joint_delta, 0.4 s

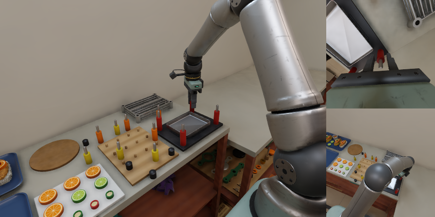R joints 25 31 2 97 -1 51 -83, 533 -213 63, 0 0 -100, 87 -50 0, 35. Torso joints 485. Base. Camera 0 391 471, 69 -55 -47, -65 -76 -5

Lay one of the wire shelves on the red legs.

R501497501499500505498509 B500500500
